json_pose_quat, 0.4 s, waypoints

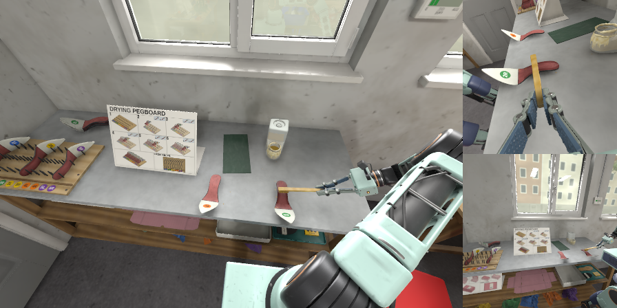R 442 -191 68, -1 83 -56, 100 1 0, 13. Base. Head 6 49. Camera -2 143 763, 66 7 -75, 10 -99 0
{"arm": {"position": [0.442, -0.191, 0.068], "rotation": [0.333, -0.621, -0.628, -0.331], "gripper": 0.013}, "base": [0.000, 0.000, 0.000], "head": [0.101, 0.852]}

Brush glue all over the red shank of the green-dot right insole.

{"arm": {"position": [0.419, -0.187, 0.061], "rotation": [0.307, -0.605, -0.641, -0.359], "gripper": 0.009}, "head": [0.098, 0.850]}
